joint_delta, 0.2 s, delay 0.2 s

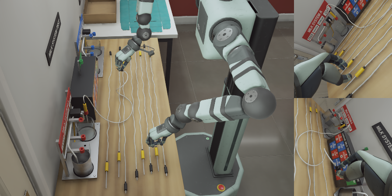R joints 124 -5 14 122 -5 45 -33, 475 -60 143, 25 -4 -97, 80 58 19, 0, tips 11 29 104, 14 46 106, 6 37 56, -9 32 49. L joints 52 95 82 132 10 37 -86, 336 347 75, -1 1 -100, -100 1 1, 21, tips 13 -22 104, 20 -57 105, 5 -56 105, -9 -33 55. Torso joints 833. Base. Camera 437 1113 1039, -6 -73 -68, -100 7 1

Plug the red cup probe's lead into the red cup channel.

R454475452414342410275499t504521491i504478489m500500500r500500500 L500500500500500500500501t500501500i500500500m500501500r500500500 B500500500
